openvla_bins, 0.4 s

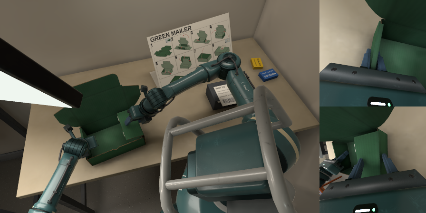R -111 62 902, -48 43 76, 79 -15 59, 55. L -318 165 926, -14 10 98, 93 -34 17, 14. Base. Camera 857, -7 -57 -82

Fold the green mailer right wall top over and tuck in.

125 129 136 173 167 123 115 128 128 128 128 128 128 31 128 128 128
